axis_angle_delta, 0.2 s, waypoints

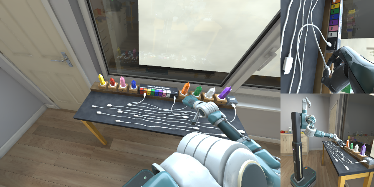R 272 -600 78, 11 -63 -77, 98 18 0, 1, tips 19 35 107, 19 57 108, 6 45 63, -10 43 56, -22 42 51. Base. Head -35 48. Camera 114 -51 693, 55 -38 -74, -57 -82 0

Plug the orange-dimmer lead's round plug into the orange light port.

position: 0.9 0.2 0.0; rotation: 0.01 0.00 1.00 9.5; gripper: 0.0; thumb: 0.1 2.3 -1.7; index: 0.5 -2.2 -1.6; middle: 0.0 0.0 0.0; ring: 0.0 0.0 0.0; little: 0.1 -0.1 0.1
base: 0.0 0.0 0.0
